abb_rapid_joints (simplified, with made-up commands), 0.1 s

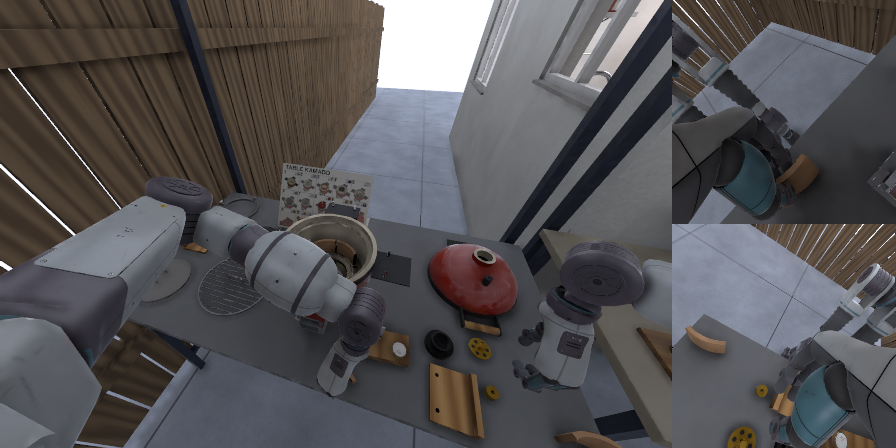R joints 107 71 -102 127 94 -86 -119, 473 -322 202, 36 -2 -93, -93 8 -36, 31, tips 21 32 153, 34 84 155, 9 84 154. L joints 95 34 -113 128 78 -77 -100, 374 65 59, 31 -9 -95, 91 -27 32, 9, tips 22 -44 152, 34 -74 154, 10 -73 154. Torso joints 498. Base. Head 16 41. Camera 185 24 733, 72 21 -66, 28 -96 0
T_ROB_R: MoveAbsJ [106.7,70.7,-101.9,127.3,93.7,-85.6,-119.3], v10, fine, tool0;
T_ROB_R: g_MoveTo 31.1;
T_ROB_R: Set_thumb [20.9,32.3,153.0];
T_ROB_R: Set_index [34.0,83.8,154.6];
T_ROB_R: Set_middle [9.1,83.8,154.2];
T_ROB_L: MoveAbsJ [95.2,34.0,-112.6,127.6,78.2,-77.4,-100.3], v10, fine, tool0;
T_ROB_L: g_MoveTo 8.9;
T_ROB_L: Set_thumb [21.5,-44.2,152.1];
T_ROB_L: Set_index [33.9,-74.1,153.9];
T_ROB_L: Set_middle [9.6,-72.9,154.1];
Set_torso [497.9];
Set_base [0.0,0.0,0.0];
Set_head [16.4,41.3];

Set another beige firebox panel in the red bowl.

T_ROB_R: MoveAbsJ [106.4,75.8,-105.0,127.4,91.0,-84.8,-126.6], v400, fine, tool0;
T_ROB_R: g_MoveTo 30.9;
T_ROB_R: Set_thumb [21.1,32.4,153.0];
T_ROB_R: Set_index [33.9,83.3,154.8];
T_ROB_R: Set_middle [9.1,83.7,154.2];
T_ROB_L: g_MoveTo 0.0;
T_ROB_L: Set_thumb [23.4,-57.5,147.5];
T_ROB_L: Set_index [32.7,-66.8,151.4];
T_ROB_L: Set_middle [8.2,-66.4,151.2];
Set_base [0.0,0.1,0.0];
